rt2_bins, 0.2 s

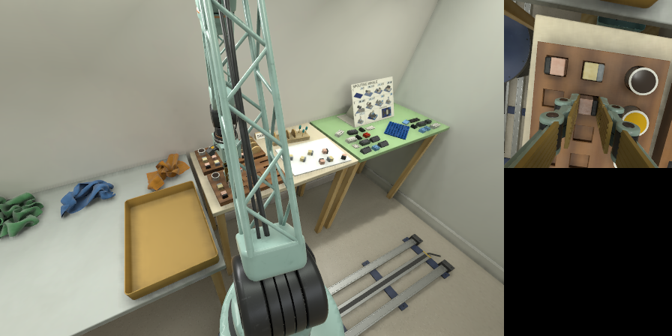R 386 -437 55, 0 -1 -100, 78 -63 0, 28. Base. Camera 15 134 738, 31 -68 -67, -91 -41 0

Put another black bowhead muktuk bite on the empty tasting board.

0 128 128 128 128 128 128 202 128 128 128
